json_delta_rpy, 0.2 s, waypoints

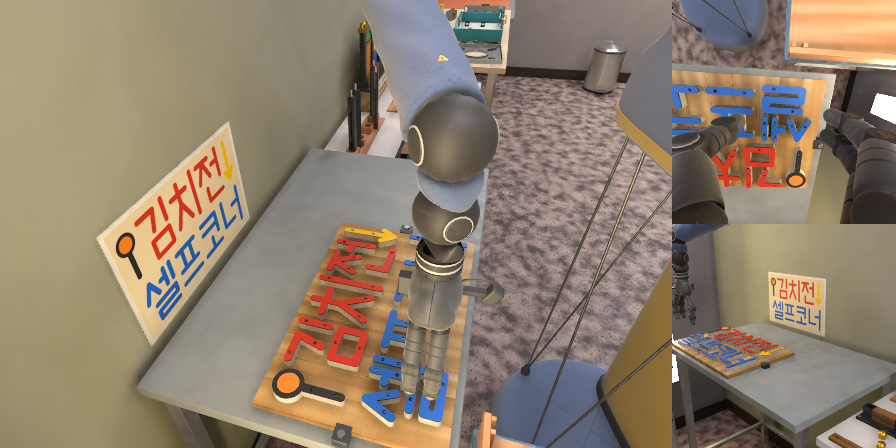R 576 243 143, 1 2 -100, 30 95 2, 102, tips 0 -63 177, 15 61 178, -15 62 178. Base. Camera 685 655 724, 4 -78 -62, -100 0 -5

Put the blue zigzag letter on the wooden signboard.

{"arm": {"position": {"x": 0.8, "y": 1.3, "z": 31.1}, "rotation": {"roll": -0.5, "pitch": 0.1, "yaw": 0.0}, "grip": 0.68, "thumb": {"thumb_x": 0.0, "thumb_y": -0.2, "thumb_z": 0.0}, "index": {"index_x": 0.0, "index_y": 1.2, "index_z": 0.0}, "middle": {"middle_x": 0.0, "middle_y": 0.0, "middle_z": -0.1}}}
